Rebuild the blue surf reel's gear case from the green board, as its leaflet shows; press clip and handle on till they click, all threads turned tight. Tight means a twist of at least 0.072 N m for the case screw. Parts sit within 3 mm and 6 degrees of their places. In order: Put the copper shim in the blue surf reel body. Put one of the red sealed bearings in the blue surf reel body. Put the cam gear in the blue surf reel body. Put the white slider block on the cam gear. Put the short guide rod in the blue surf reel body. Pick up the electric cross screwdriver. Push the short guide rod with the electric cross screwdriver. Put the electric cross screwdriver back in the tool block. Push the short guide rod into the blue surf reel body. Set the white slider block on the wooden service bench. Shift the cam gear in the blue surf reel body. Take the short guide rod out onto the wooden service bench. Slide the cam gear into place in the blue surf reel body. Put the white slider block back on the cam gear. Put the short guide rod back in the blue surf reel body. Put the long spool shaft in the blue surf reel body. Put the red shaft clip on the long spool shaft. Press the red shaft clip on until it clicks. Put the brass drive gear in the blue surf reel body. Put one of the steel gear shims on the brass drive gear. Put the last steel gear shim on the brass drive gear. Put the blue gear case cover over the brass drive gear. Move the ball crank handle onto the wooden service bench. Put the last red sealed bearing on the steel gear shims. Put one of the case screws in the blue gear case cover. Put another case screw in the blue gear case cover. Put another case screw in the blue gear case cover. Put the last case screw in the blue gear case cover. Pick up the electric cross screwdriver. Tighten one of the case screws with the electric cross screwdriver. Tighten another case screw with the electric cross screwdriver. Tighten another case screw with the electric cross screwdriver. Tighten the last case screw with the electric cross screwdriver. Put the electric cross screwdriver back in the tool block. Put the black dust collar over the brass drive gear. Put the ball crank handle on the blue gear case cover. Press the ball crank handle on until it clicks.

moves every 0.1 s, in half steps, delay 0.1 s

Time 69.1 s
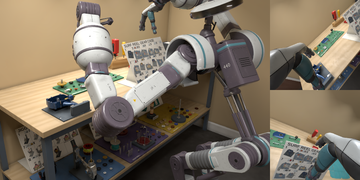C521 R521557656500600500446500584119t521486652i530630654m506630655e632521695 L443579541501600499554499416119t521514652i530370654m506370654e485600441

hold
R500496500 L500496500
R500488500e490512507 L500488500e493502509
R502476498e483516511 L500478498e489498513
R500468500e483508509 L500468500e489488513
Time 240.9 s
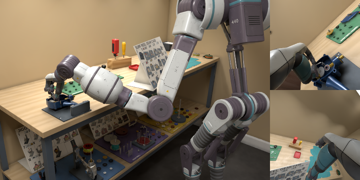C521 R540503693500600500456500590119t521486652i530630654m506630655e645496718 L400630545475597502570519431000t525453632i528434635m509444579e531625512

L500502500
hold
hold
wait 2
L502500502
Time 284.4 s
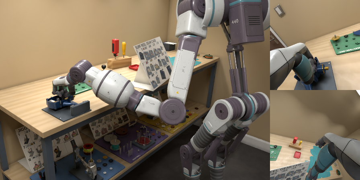C521 R540503693500600500456500590119t521486652i530630654m506630655e645496718 L412634553489597523592519464000t529445600i526441653m509445593e544623501

L494486501499508496500e476490492
L492484500499516494500
L491484498498522492500
L491486496496524491500i500501500
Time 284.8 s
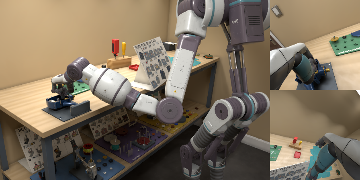C521 R540503693500600500456500590119t521486652i530630654m506630655e645496718 L411631553493597523590517459000t529445600i526440654m509445593e540621499

L489486494496526491500
L488484490496528489500
L488482488496530489500
L488482490498528490500
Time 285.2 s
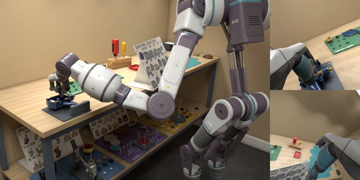C521 R540503693500600500456500590119t521486652i530630654m506630655e645496718 L409628552504598520581509442000t529445600i526440654m509445593e529613492

L491490494498518492500
L495494497499510494500
hold
L500498498
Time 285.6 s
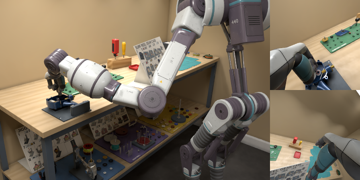C521 R540503693500600500456500590119t521486652i530630654m506630655e645496718 L408626550512598518571504430000t529445600i526440654m509445593e520606489

L500500500500500500500
L500500500
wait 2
L502498498496516503500
L503498495493530507500
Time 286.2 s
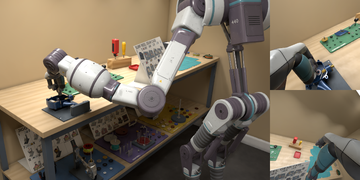C521 R540503693500600500456500590119t521486652i530630654m506630655e645496718 L408626550513598517571503430000t529445600i526440654m509445593e520606489

L503498493493534507500
L505500493493534507500
L503498493491536508500
L505500493491536506500
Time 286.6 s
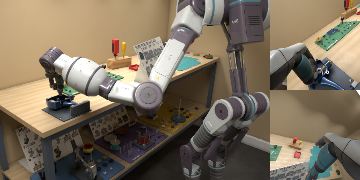C521 R540503693500600500456500590119t521486652i530630654m506630655e645496718 L409625548510599510552503415000t529445600i526440654m509445593e516602486

L505502495493534505500
L507506497493534507500
L507508497493534507500
L507508497493534505500
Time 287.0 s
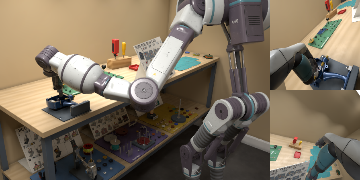C521 R540503693500600500456500590119t521486652i530630654m506630655e645496718 L410626547506600502528500404000t529445600i526440654m509445593e512597483

L507508497493534505500
L507508495493532505500
L506516491494520503500
L504524489
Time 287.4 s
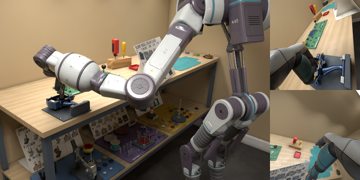C521 R540503693500600500456500590119t521486652i530630654m506630655e645496718 L411628545501600496503496400000t529445600i526440654m509445593e508593482

L502522491
L501514494500500500500
L502508498
hold
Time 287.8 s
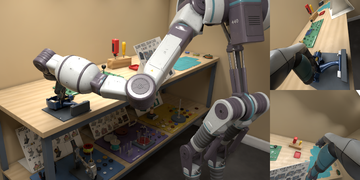C521 R540503693500600500456500590119t521486652i530630654m506630655e645496718 L412632543500600495500495400000t529445600i526440654m509445593e509593481

L500500500
hold
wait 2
L500506500
L500510502
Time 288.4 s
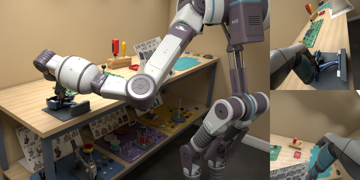C521 R540503693500600500456500590119t521486652i530630654m506630655e645496718 L412632543500600495500495400000t529445600i526440654m509445593e509593481

L502508502
hold
hold
hold
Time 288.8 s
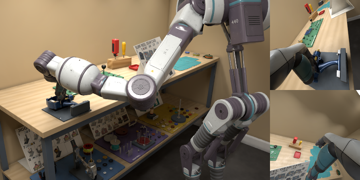C521 R540503693500600500456500590119t521486652i530630654m506630655e645496718 L412634544500600495500495400000t529445600i526440654m509445593e510594482

L500494500
L498486502
L497476505
L497470505
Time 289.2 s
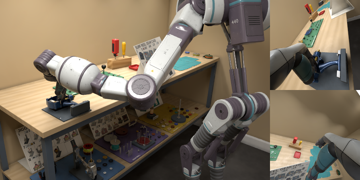C521 R540503693500600500456500590119t521486652i530630654m506630655e645496718 L412632544500600495500495400000t529445600i526440654m509445593e509593481

L497462505
L495456505
L485452507
L477452508
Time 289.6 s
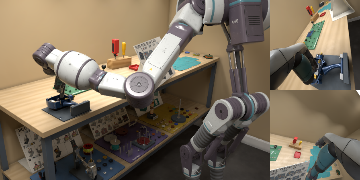C521 R540503693500600500456500590119t521486652i530630654m506630655e645496718 L411624545500600495500495400000t529445600i526440654m509445593e507591481

L483468505
L492486502
hold
L500498500
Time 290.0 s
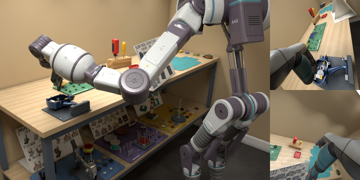C521 R540503693500600500456500590119t521486652i530630654m506630655e645496718 L408617546500600495500495400000t529445600i526440654m509445593e503588482

hold
hold
hold
Lt500500503i500497501m500500501
Lt499503521i499481504m499499512
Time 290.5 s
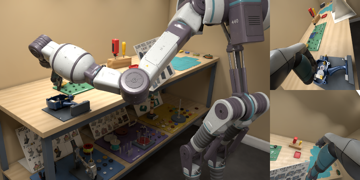C521 R540503693500600500456500590119t521486652i530630654m506630655e645496718 L408617546500600495500495400000t529445600i526440654m509445593e503588482

Lt496523546i499457504m498484540
Lt492551550i502447501m497447557
Lt494563532i504449497m498431547
Lt497546509i505467495m499440521
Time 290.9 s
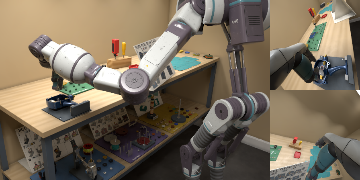C521 R540503693500600500456500590119t521486652i530630654m506630655e645496718 L408617546500600495500495400049t524477651i526398659m506417645e503588482

Lt499524498i503482496m500474504
Lt499509497i501491497m500488499
Lt499504499
hold
